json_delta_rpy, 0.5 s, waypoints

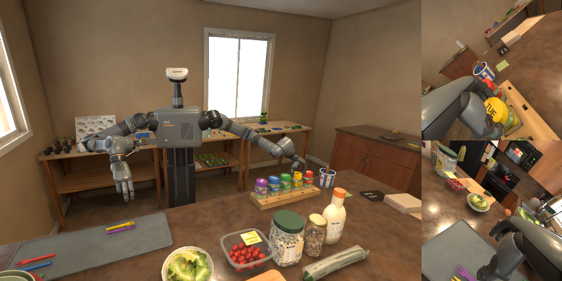R 520 -216 204, 1 1 -100, 94 35 1, 70, tips 17 3 124, 27 90 125, 6 90 125, -13 40 67. L 307 699 129, 1 -1 -100, 22 -98 1, 53, tips 17 -10 124, 26 -79 125, 6 -80 125, -13 -40 66. Base. Camera 1322 38 701, -94 12 -32, 13 99 1

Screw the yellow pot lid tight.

{"right": {"position": {"x": 0.1, "y": -0.1, "z": -0.1}, "thumb": {"thumb_x": 0.1, "thumb_y": 0.1, "thumb_z": 0.0}, "index": {"index_x": 0.1, "index_y": -0.1, "index_z": 0.0}, "middle": {"middle_x": 0.0, "middle_y": 0.2, "middle_z": 0.0}, "ring": {"ring_x": -0.1, "ring_y": 0.0, "ring_z": 0.1}}, "left": {"position": {"x": 0.3, "y": 0.4, "z": -0.3}, "rotation": {"roll": 0.0, "pitch": 0.0, "yaw": -3.5}, "grip": 0.36, "thumb": {"thumb_x": 1.6, "thumb_y": -22.8, "thumb_z": -2.9}, "index": {"index_x": -1.1, "index_y": 9.7, "index_z": -0.9}, "middle": {"middle_x": 0.0, "middle_y": 10.7, "middle_z": -2.1}, "ring": {"ring_x": 0.0, "ring_y": 0.0, "ring_z": -3.0}}}
